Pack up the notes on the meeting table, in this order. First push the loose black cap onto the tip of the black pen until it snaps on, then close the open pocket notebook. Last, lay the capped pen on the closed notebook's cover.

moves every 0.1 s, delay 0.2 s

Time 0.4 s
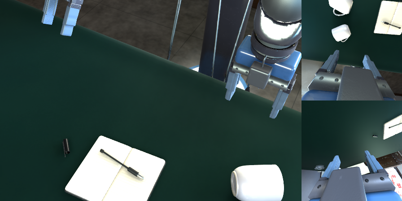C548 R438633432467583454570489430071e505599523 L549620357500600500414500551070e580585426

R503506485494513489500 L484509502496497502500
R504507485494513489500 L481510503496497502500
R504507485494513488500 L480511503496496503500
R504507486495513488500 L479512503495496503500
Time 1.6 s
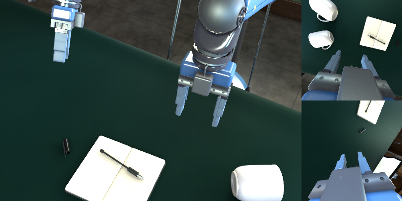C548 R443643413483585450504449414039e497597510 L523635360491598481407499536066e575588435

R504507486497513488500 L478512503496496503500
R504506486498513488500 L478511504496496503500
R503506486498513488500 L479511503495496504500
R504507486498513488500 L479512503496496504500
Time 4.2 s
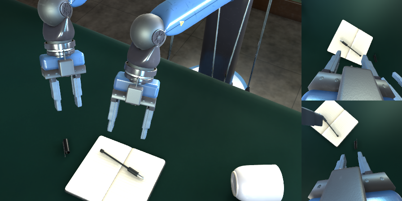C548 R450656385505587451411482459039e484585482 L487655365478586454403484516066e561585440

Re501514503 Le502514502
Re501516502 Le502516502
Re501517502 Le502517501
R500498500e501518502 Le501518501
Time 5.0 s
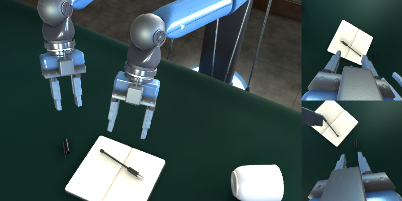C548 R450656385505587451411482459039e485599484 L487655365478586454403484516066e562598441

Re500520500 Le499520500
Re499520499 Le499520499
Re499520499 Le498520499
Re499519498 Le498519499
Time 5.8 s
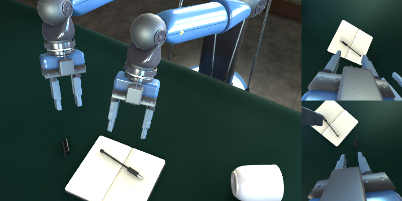C548 R450656385504587451411482459039e485617484 L487654365478586454403484516066e562616440

Re498518496 Le497518497
Re498518496 Le496518497
Re498517496 L500500500e496517497
Re498515496 Le496515497
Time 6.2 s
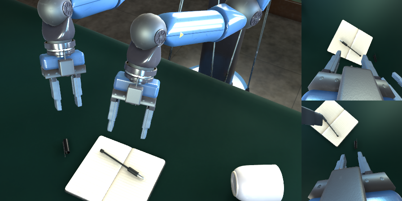C548 R450656385505587451411482459039e484625483 L487654365478586454403484516066e560624439

R500500500e498512496 Le497512498
Re498509497 Le497509498
Re499507498 Le498507498
R501501500e499506498 Le498506499
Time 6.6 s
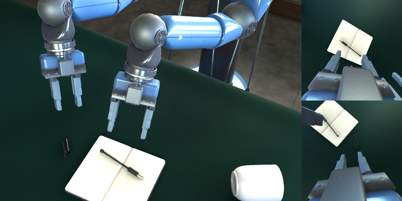C548 R450656385505587451411482459039e483631481 L487655365478586454403484516066e559631438

Re499505499
L500501500
hold
hold
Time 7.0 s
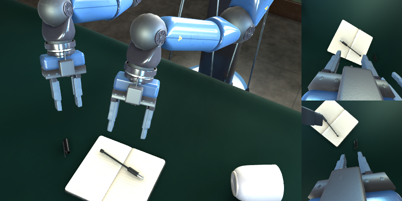C548 R450656385505587451411482459039e482634480 L487655365478586454403484516066e558633437

hold
R498506494500502498500 L497505498499498498500
R496512486500504495500 L493511496499496495500
R494520475501507491500 L486520493499494491500
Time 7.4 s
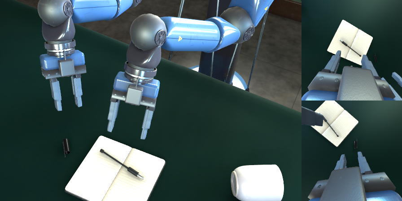C548 R450656385505587451411482459039e482634480 L487655365478586454403484516066e558633438

R492526468501509488500 L482526491499492489500
R493523472501508490500 L485522493499492491500
R495515482501505494500 L491513496500495494500
R499506491500502497500 L496505499500498497500
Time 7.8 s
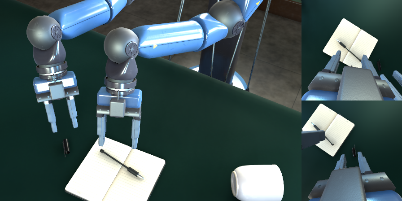C548 R447666374512587452405496469039e479628473 L481664361496587452400498506066e550627435

R500500498500501499500
L501499500
hold
R500501500
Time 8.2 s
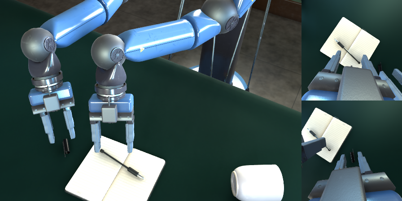C548 R447668370514587452404500472039e476623469 L479666361501587451400502502066e545622434

hold
L499500500
R501500500 L499500500
hold
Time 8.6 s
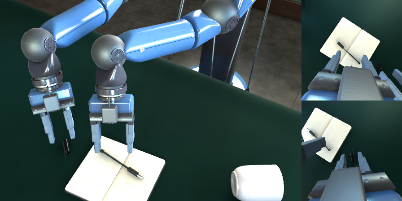C548 R446669370514587452404500472039e476623469 L479667360501587451400502502066e545622434

R500500500
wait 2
R500507498500498500500 L501507498
R501515496500496500500 L501515496
R501517496500496500500 L500518495
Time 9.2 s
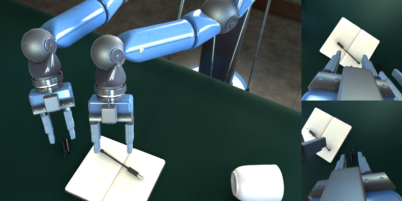C548 R446669370514587452404500472039e476623469 L479667360501587451400502502066e544622433

R501516497 L500517496
R501514499500499500500 L500514498
R501510500 L500509500
R500504500 L500504501
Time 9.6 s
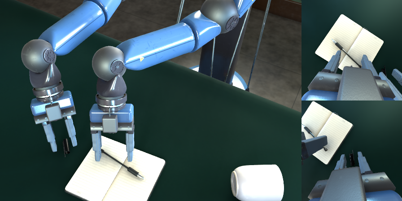C548 R447675369516587453405500468039e475621467 L479673358501587451400502502066e544621432

hold
L500502500
hold
R500503501500500500490
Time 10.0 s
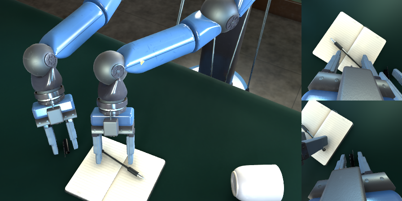C548 R447678368516586452405500467038e475620466 L479676358500587451400502502066e544621432

R500502500500500500490 L500501500
R500501500500500500490 L501501500501499499490
R500501500501500500490 L505501503
R500501500501500500490 L510500506500500500500
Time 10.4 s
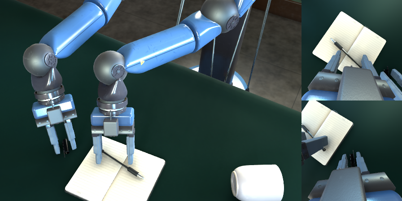C548 R447678368517586452406500467029e475621466 L479676358500587451400502502066e544621432

R500501501500500500490 L515501509
R501501501500500500490 L518501509
R500501500500500500493 L518501506500500499500
R499501499500500500493 L515501503
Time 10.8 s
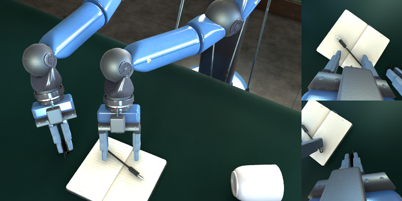C548 R447678369517586453406500467014e475621466 L483676361500587451400501502066e548626435

R499501499500500500493 L508501501
L503501500500500499460
L501501500500500499460
L500501500500500500460
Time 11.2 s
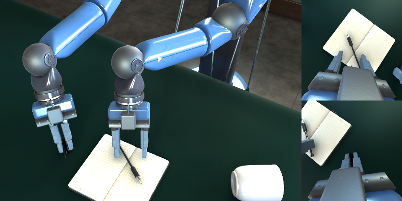C548 R447678369517587453406500467013e475620466 L488676363500587451400502502049e553631437

L500501499500500500472
L500500499
hold
hold
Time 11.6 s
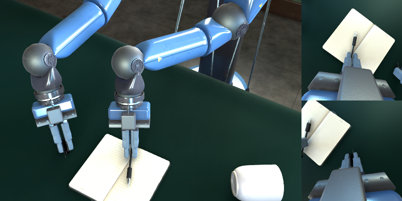C548 R447678369517587453406500467013e475620466 L488676363500587451400502502008e553631438

R500497499 L500493499
R500492499 L501485500500501500500
R503485500500499501500 L506481501500506499500
R507479502499497501500 L512482502500511499500
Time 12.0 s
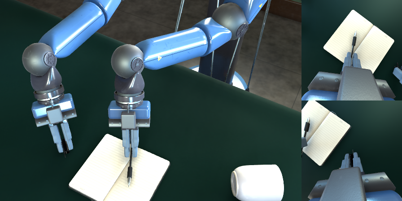C548 R447677368517587453406500467013e475621466 L489675363501587451400502502008e553631437

R515483504499493502500 L517488503499515499500
R522491505499489502500 L519494504499517498500
R525495504498488502500 L520498504499517498500
R525496504498488502500 L519498504499518498500
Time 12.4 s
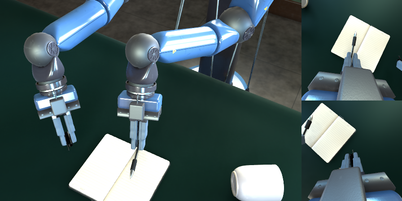C548 R451670369518586453408498460013e477623468 L494668364493587451402504521008e558635439

R525496505498488503500 L519498504499518498500
R526496505498487503500 L519497504499517498500
R525496505498487502500 L520497504499517498500
R525497505499488502500 L519497504498518499500
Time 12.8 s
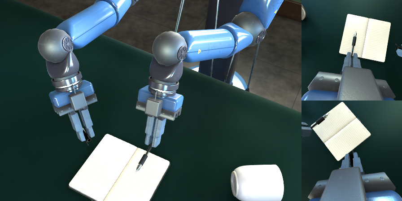C548 R462668371523586454418493444013e481627470 L503667365483587453411507546008e568641443

R525497505498488502500 L519498504498518499500
R525496505498488502500 L520498504499518498500
R525496506498488502500 L520498504499518498500
R525496505498488502500 L519497505498518499500
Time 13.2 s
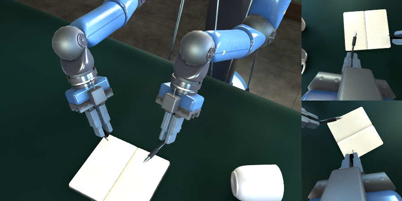C548 R473667374529586457430488430013e485630472 L511666367472586457427510568008e577645447

R525496505497487502500 L519497505498518499500
R526496505497487502500 L520498505498517499500
R525496505498488502500 L520498505498517499500
R525496505498488502500 L520497505498518499500
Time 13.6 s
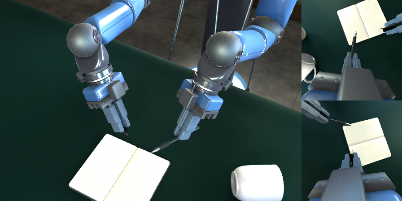C548 R485665376534585460445483418013e489632474 L520665369463586464449513585008e584647449

R525496506497488502500 L520497505498518499500
R525496506497488502500 L520498505498518499500
R525496505497488502500 L520498505498518499500
R525496505497488501500 L520497505498518499500
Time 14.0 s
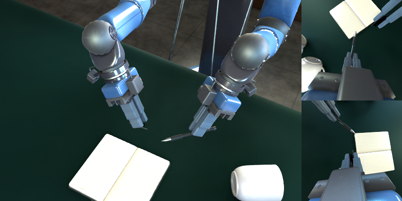C548 R496664378538585463461478410013e493634475 L529664372455585473473517595008e589648451

R523497505498489501500 L520498505498517499500
R520497504498490501500 L520498505498517500500
R517498503499493501500 L518498505498516500500
R515499501499496500500 L514498505499514500500
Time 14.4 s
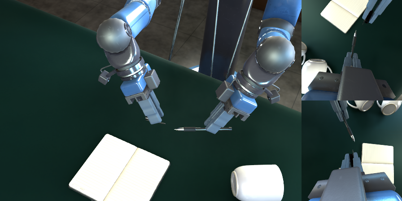C548 R506662380542584466478474406013e496635475 L538663374450585482500520598008e592648451

R511499500499498500500 L503498504499508500500
R508499499 L493499503500503499500
R505500499 L492499502
L496499501500500500500
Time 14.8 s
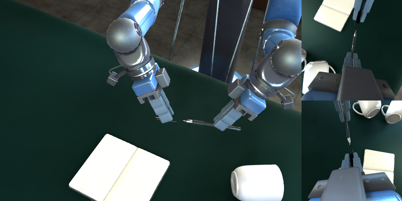C548 R512662381543584468483472405013e499635475 L542662376447584489516522596008e593648450

hold
hold
hold
hold
R499499500 L501500500
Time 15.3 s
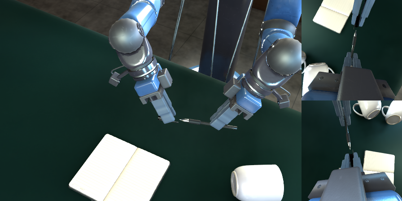C548 R513662381543584468483472405013e499635475 L540662376448585490517522596008e593648450

R500498501
hold
hold
R500500500
L500499500
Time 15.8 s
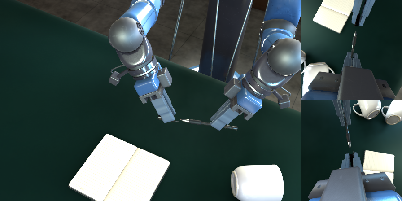C548 R513661381543584468483472405013e499635475 L540662376448585490516522596008e593648450

R501500500 L499499501
R504500499 L496499501
R506500499 L494499501
R506499499 L494499501
R507500499 L493500501
R507500499 L493500502
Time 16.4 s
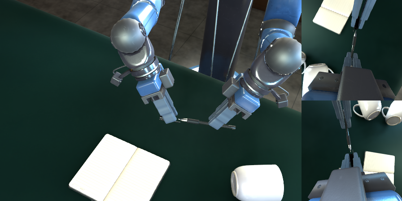C548 R514662380543584468484472405013e500635475 L538662376448585490517522596008e592648450

R506500499 L495500502
hold
L499499500
hold
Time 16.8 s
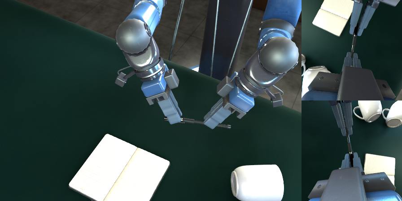C548 R517662380543584468483472405013e501635475 L536662377448585490516522596008e592648450

hold
R503500500 L497500501
R506500500 L494500502
R510499499 L491499502
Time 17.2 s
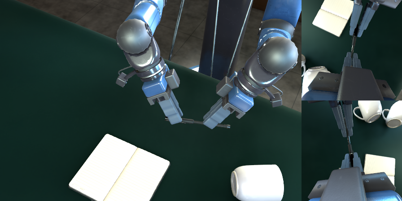C548 R517662380544584468483472405013e501635475 L536662377448585490516522596008e592648449

R512499498500499499500 L489499502
R513499498 L489499503
hold
hold
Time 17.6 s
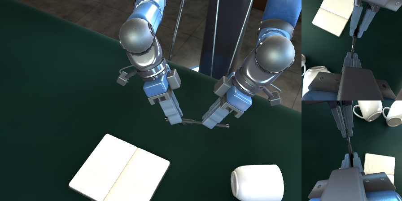C548 R517662380540586468483472405014e502635475 L535662377450586489516521596008e591648449

hold
R508499500 L494500502
R505499500 L497500501
R502500500 L500501500
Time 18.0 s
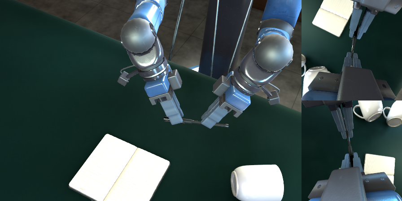C548 R518662380540586468483472405013e502635474 L534661377450586489516522596008e591648449

R500500501 L503501500
R499500501
L502499500
L502499500
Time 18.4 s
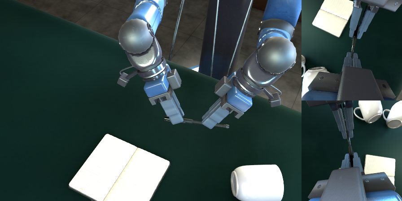C548 R518662380543584468484472405013e501635475 L535662377448585490517522596008e591648449

hold
L502500500500500500516
hold
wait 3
L500499500
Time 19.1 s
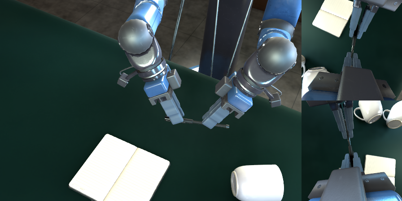C548 R518662380543584468484472405013e501635475 L535662377448585490517522596009e592648450

L500498500
L504493501
R499500500 L507488501500499500500
R496500499500503500500 L505485497501495500500
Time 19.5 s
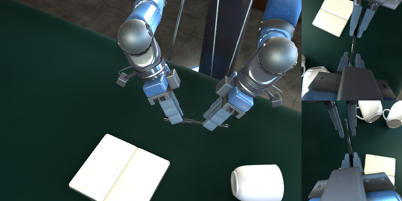C548 R517662380543584468484472405013e501635475 L535661377448585490517522596024e592648449

R492500498501507499500 L501486493503491501520
R486501496502512498500 L493493488505487501500
R481502493503516498500 L485501485506485501500
R479503492503518498500 L482506484506484501500
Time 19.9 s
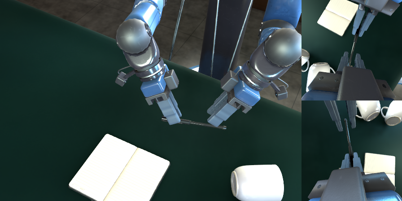C548 R516662379542584466479473406013e501635475 L537656376448585488509520598024e591647447

R478503492503518498500 L482506483505484502500
R478502493503519498500 L482506483505483502500
R478502493503519498500 L482506484505483502500
R478502493502519497500 L483506484505484502500
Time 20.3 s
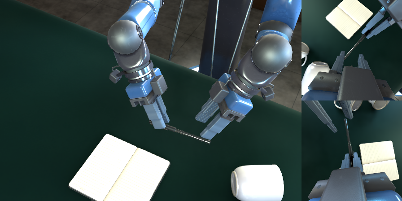C548 R508663376536585461458478412013e499635475 L531657370450585484489512599044e588646443

R477502493502519497500 L482505484505484502500
R477503493502519497500 L482505483505483502500
R478503493502519497500 L482506483505483502500
R478502493502518497500 L483506484505484503500
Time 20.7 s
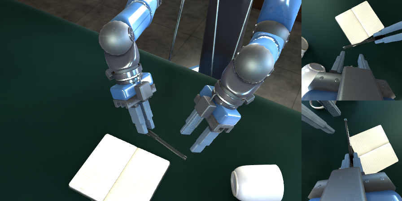C548 R497664373527585455431484430013e497635475 L522660361452585478461502592044e583644439

R477502493502518497500 L483505484505484503500
R478502494502519497500 L483506484505484503500
R478502494502519497500 L482505484504484503500
R477502494501519497500 L483505484504483503500
